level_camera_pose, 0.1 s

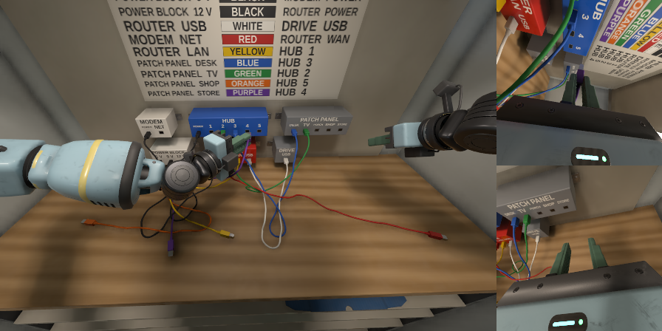R 350 253 399, -8 64 77, 100 1 9, 34. L -7 263 420, 64 1 77, 0 -100 1, 12. Base. Head 0 40. Camera 476, 0 64 76, 100 0 0
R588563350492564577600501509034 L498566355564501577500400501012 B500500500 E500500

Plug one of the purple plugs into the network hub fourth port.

R587563350 L498570361562500579499400501000
